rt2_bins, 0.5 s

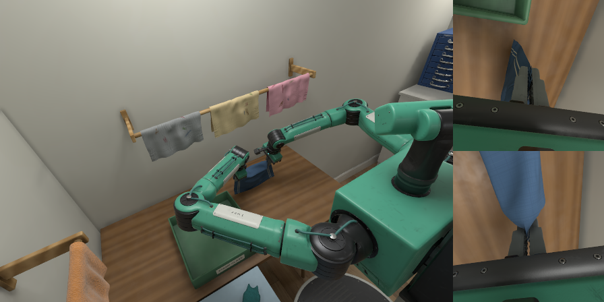R 664 -5 917, 34 0 -94, 94 -2 34, 5. L 669 200 916, 34 -1 -94, 94 -2 34, 4. Base. Camera -103 559 1730, 74 -32 -60, -48 -87 -13

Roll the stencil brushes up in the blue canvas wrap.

0 119 128 108 129 145 126 248 119 127 108 128 143 126 251 128 128 128
